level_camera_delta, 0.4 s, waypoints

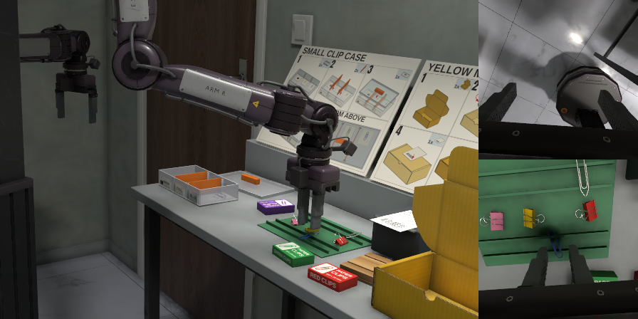R 157 428 1237, -1 100 0, 57 0 -82, 28. L -452 342 1821, 0 100 0, 86 0 -50, 110. Base. Camera 1274, 1 24 97, 100 -4 0

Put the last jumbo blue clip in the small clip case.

R497527503500500500500 L500500500 B500500500
